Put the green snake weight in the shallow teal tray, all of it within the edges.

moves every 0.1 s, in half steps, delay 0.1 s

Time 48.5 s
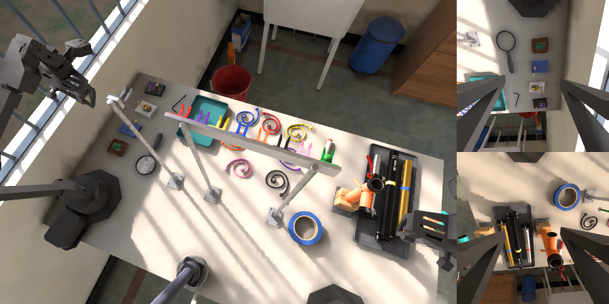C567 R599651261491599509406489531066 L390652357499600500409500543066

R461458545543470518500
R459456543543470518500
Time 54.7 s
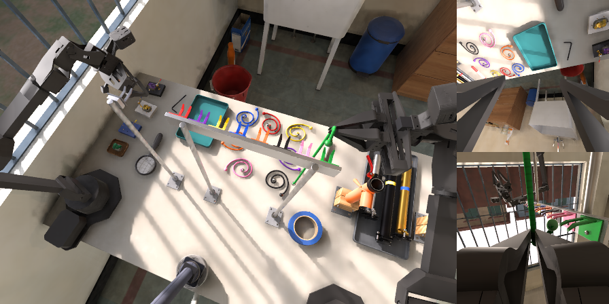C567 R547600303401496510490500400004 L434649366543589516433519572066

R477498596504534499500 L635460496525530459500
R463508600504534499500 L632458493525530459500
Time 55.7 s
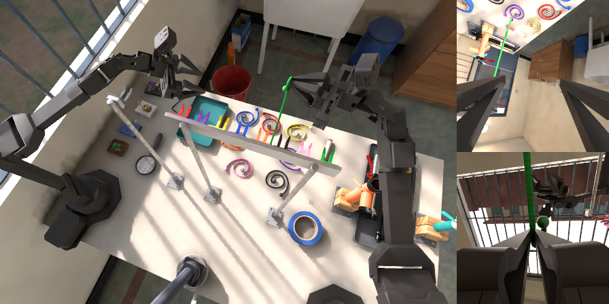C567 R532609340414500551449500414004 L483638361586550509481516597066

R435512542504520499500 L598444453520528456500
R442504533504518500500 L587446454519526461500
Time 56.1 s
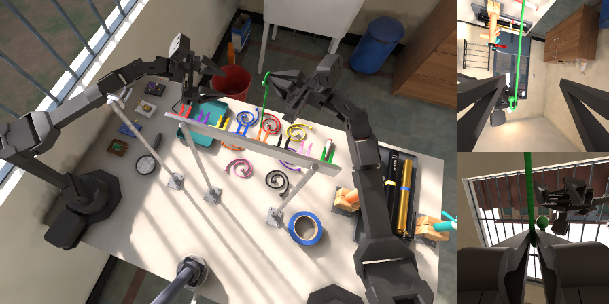C567 R522615348420501560440500420004 L498633355595531499499506600066

R469488509 L544460470510514475500
R482484503505506502500 L528466479
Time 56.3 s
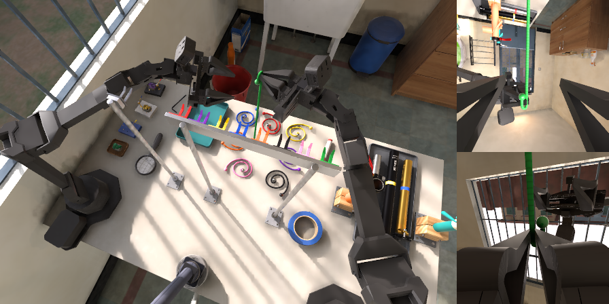C567 R518616350422502563437500422004 L503631352597524495505502600066

hold
hold
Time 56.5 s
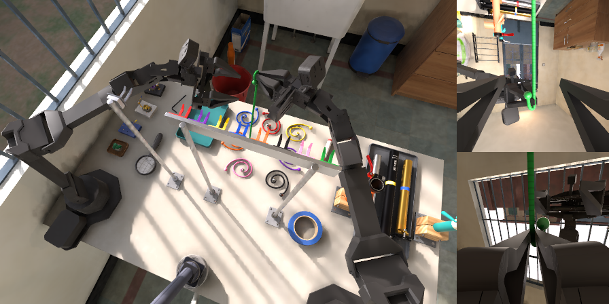C567 R517617351423502564436500423004 L506630350598520492508500600066

hold
hold
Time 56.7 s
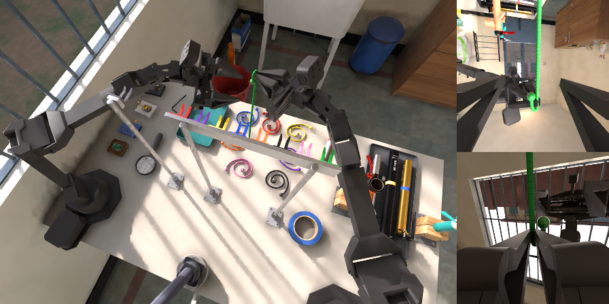C567 R516617351424501565435501424004 L507630349598519491509500600066

R497480493
hold
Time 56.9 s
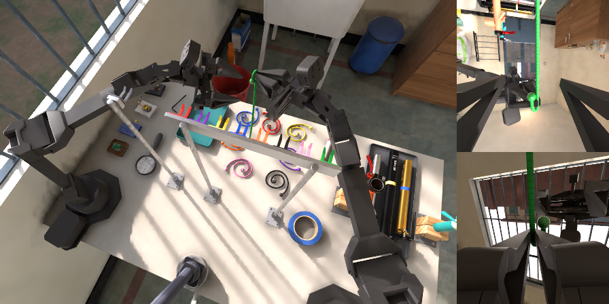C567 R516617351424501565435501424004 L507630349598519491509500600066

hold
hold
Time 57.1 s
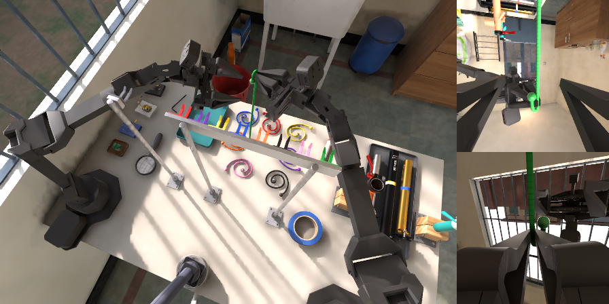C567 R516617351424501565435501424004 L507630349598519491509500600066

hold
hold
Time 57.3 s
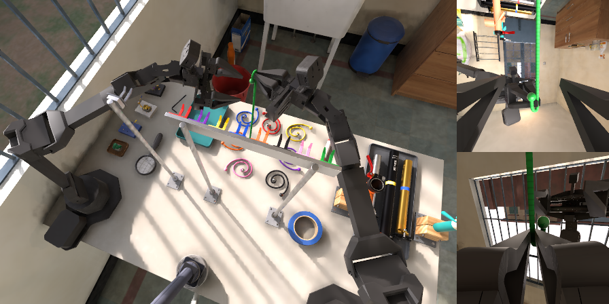C567 R516617351424501565435501424004 L507630349598519491509500600066

hold
hold
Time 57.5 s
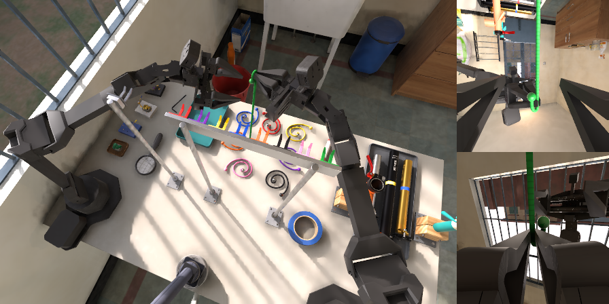C567 R516617351424501565435501424004 L507630349598519491509500600066

L504476499502500495474
L522474500
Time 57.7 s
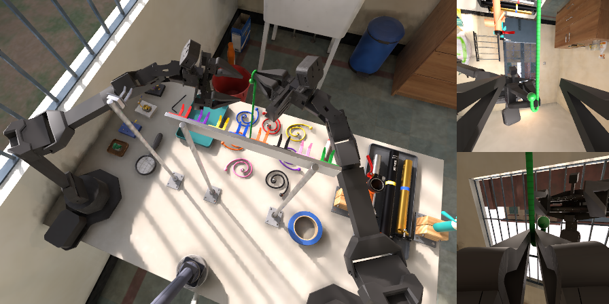C567 R516617351424501565435501424004 L507630349598519491509500600066

L542472503502500495469
L560470505
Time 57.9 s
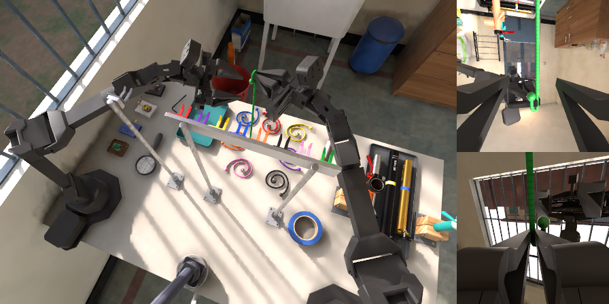C567 R516617351424501565435501424004 L507630350598519491509499600052

L564472506500502496480
L556476502
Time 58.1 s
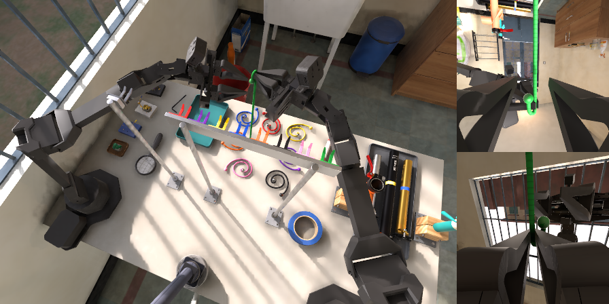C567 R516617351424501565435501424004 L510629350598519492509500600038

L544480498503502497490
L526482496
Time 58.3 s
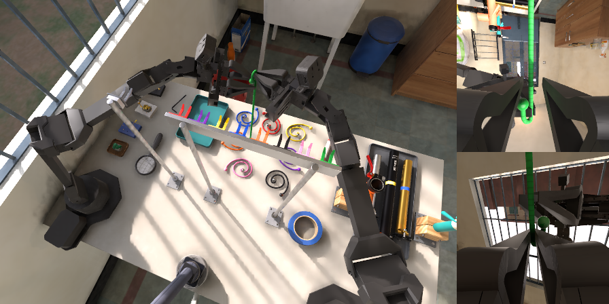C567 R516617351424501565435501424004 L517628351598518491509500600023

L513480495503500497485
hold
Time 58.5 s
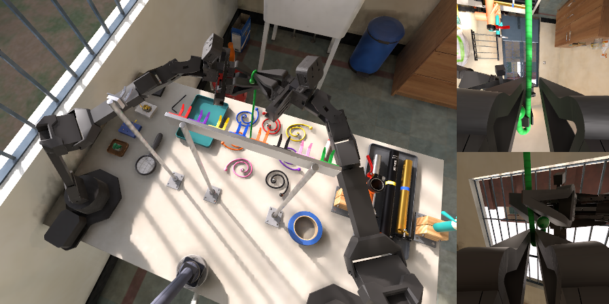C567 R516617351424501565435501424004 L519628352598519491509500600015

hold
L498478494
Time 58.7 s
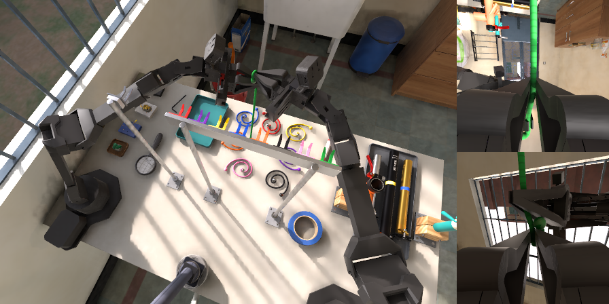C567 R516617351424501565435501424004 L520629352598519491509499600003

hold
hold
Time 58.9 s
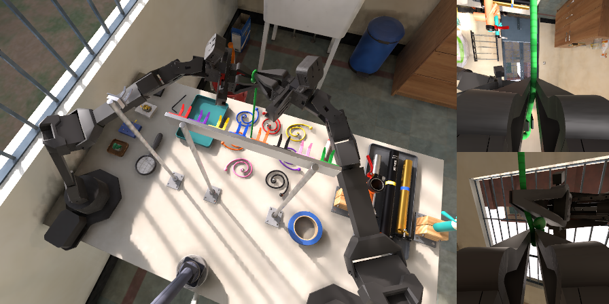C567 R516617351424501565435501424004 L520629352598519492509499600003

hold
hold
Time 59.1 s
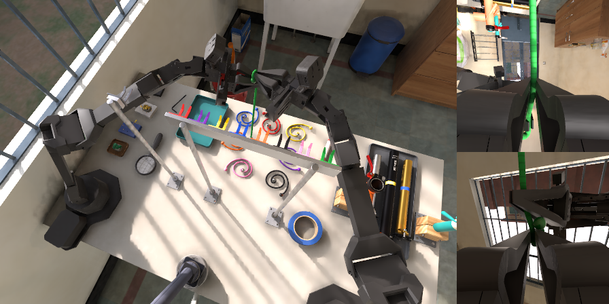C567 R516617351424501565435501424004 L520629352598519492509499600003

hold
hold
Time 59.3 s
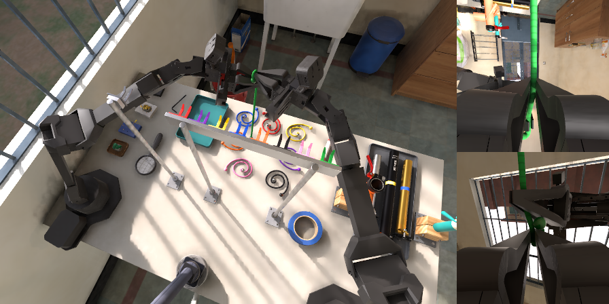C567 R516617351424501565435501424004 L520629352598519492509499600003

hold
hold
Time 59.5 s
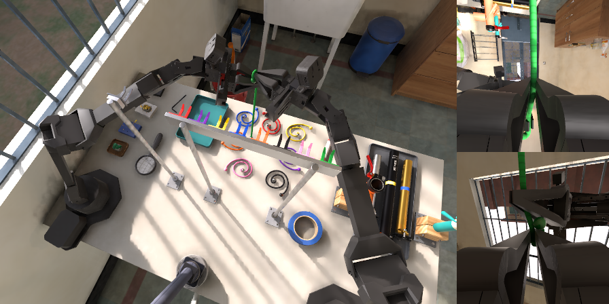C567 R516617351424501565435501424004 L520629352598519492509499600003

hold
hold
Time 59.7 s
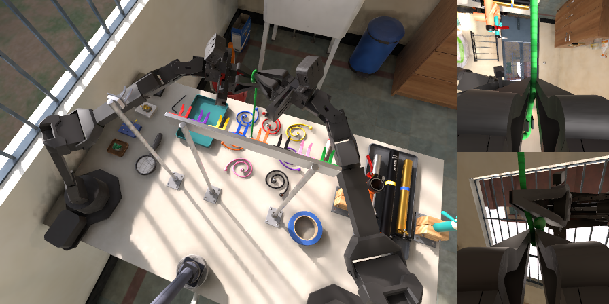C567 R516617351424501565435501424004 L520629352598519492509499600003

R499480492503500501519
hold
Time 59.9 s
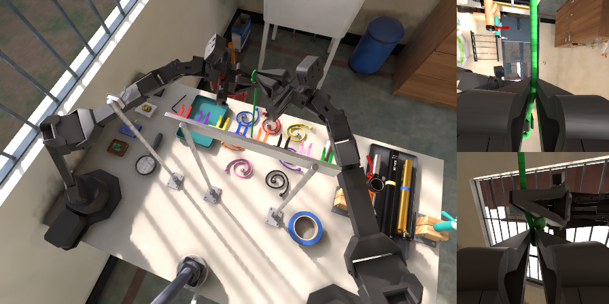C567 R516617351424501565435501424004 L520629352598519492509499600003

hold
hold
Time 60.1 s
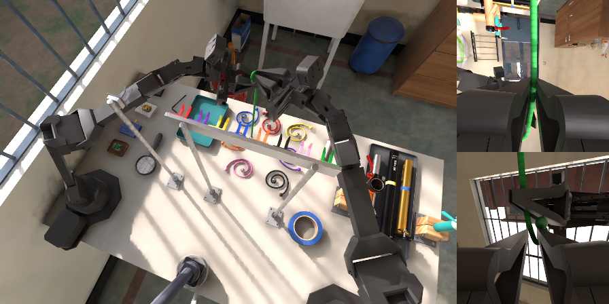C567 R516617352424501565435500424015 L520629352598519492509499600003

hold
R494478489505498502500
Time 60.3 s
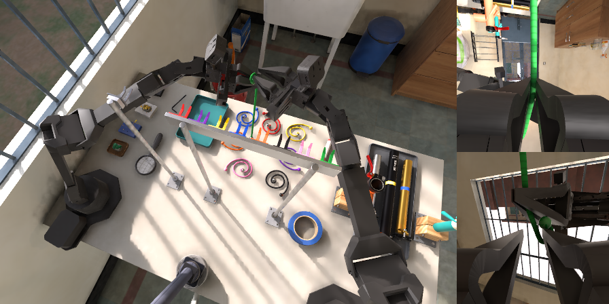C567 R517617352424502565435500424023 L521629352598519492509499600003

R499478485505498502517 L493474494
R512478474 L490478497499498498500
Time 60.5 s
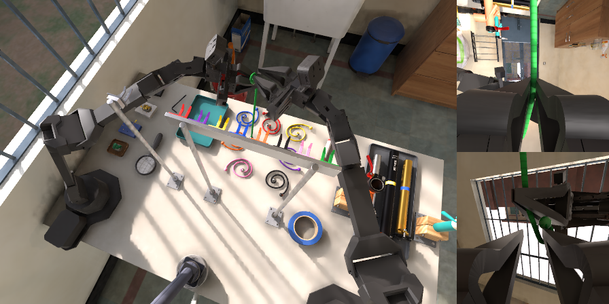C567 R517617352424502565435500424023 L521629352598519492509499600003

R529480457503498503539 L483480500498496501500
R545478432 L474482505497492503500
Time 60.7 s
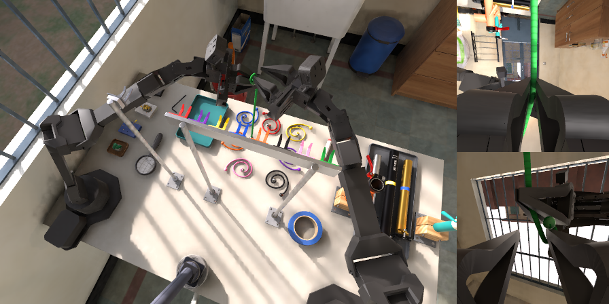C567 R518617352425501566434500425036 L521629352598520491509499600003

R559468412 L463478510495490504500
R577448398 L450470515499490503500
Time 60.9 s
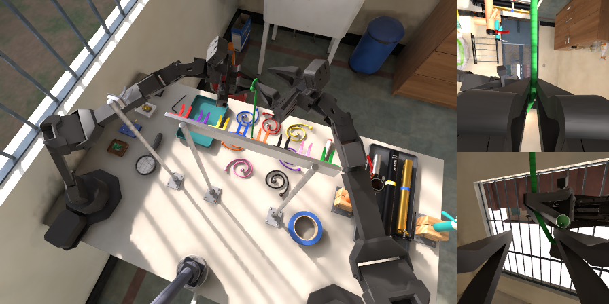C567 R520620352425502566434499425050 L521631352597521492508499600003

R588438398 L436454518500490500500
R579444408 L425446517502490499500
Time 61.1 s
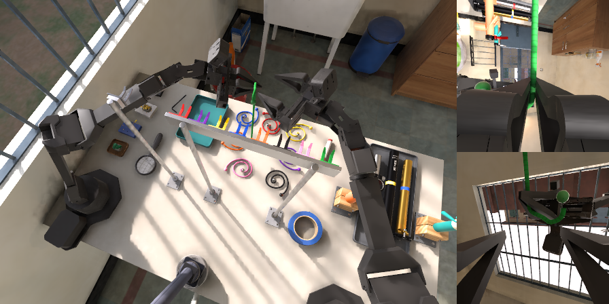C567 R525622345424503564435499424066 L519635354596526494505503600003

R565450422 L418446520500490500500
R548454435 L410450521501490502500
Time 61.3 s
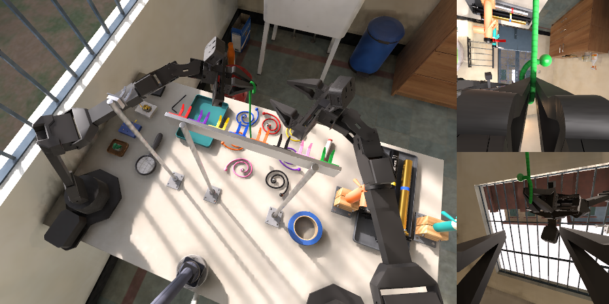C567 R532620340424503565435499424066 L516636356596528496503504600003

R533456447509500501500 L403452526501490502500
R521456458 L396454531501490504500
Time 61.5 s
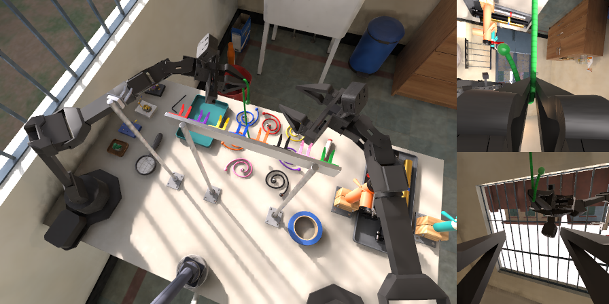C567 R536620336424503565435499424066 L511636358595531498500505600003

L391456535501488504500
L389458535501488504500
